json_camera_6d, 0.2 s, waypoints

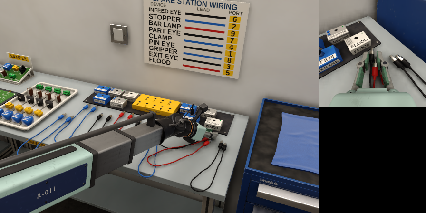R 200 105 1248, 69 18 70, 58 43 -69, 21. Base. Camera 753, 1 -86 -52
{"arm": {"position": [0.200, 0.105, 1.248], "rotation": [0.420, -0.887, -0.191, 0.584, 0.426, -0.691], "gripper": 0.021}, "base": [0.000, 0.000, 0.000]}

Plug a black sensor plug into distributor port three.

{"arm": {"position": [0.200, 0.105, 1.248], "rotation": [0.419, -0.887, -0.192, 0.584, 0.425, -0.691], "gripper": 0.000}, "base": [0.000, 0.000, 0.000]}
